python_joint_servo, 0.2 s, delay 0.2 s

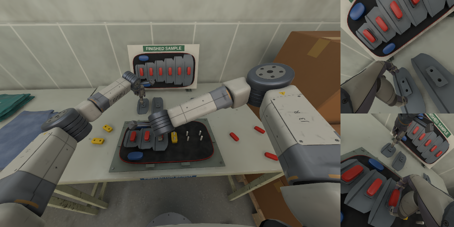R joints 99 15 -110 116 54 -80 110, 479 19 67, 0 0 -100, 100 -2 0, 48, tips 15 14 124, 24 77 125, 6 76 125, -10 42 56, -22 42 51. L joints 76 17 -71 52 48 -63 39, 778 140 65, 0 0 -100, -100 -3 0, 72, tips 15 -3 125, 24 -90 125, 6 -90 125, -10 -40 66, -22 -39 60. Torso joints 621. Base. Head -4 44. Camera 132 -6 536, 72 -5 -69, -7 -100 0
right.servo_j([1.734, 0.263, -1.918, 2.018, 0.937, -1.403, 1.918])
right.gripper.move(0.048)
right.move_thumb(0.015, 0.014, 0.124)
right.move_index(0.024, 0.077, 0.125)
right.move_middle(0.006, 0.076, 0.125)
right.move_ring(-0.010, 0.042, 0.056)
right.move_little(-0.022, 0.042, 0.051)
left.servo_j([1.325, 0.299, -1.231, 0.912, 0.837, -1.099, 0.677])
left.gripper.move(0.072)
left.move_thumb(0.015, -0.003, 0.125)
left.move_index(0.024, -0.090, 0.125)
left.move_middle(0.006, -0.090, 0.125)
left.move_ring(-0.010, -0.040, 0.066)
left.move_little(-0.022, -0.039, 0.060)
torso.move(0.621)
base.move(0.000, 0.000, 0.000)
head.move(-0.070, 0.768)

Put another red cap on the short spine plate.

right.servo_j([1.721, 0.262, -1.926, 2.015, 0.922, -1.401, 1.924])
right.gripper.move(0.033)
right.move_thumb(0.016, 0.028, 0.122)
right.move_index(0.023, 0.068, 0.124)
right.move_middle(0.006, 0.069, 0.123)
right.move_ring(-0.011, 0.042, 0.056)
right.move_little(-0.021, 0.041, 0.051)
left.servo_j([1.325, 0.299, -1.231, 0.911, 0.838, -1.098, 0.677])
left.move_index(0.024, -0.091, 0.125)
left.move_little(-0.021, -0.039, 0.059)
head.move(-0.068, 0.768)
